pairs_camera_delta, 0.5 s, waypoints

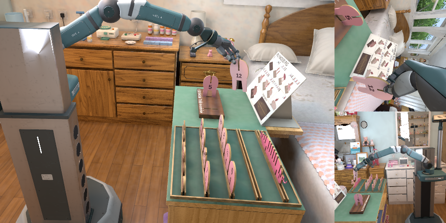R 302 -227 1214, 57 82 -7, 66 -39 64, 1, tips 15 40 125, 20 56 125, 4 56 125. Base. Camera 706, 3 -87 -49

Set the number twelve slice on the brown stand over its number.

position x=+0 y=+0 z=+1 rotation rx=-0.1 ry=+0.1 rz=+0.1 grip=-1 thumb thumb_x=+0 thumb_y=+16 thumb_z=-6 index index_x=+0 index_y=-10 index_z=-4 middle middle_x=+1 middle_y=-6 middle_z=-3 | base forward=-157 left=-18 turn_left=+13.6
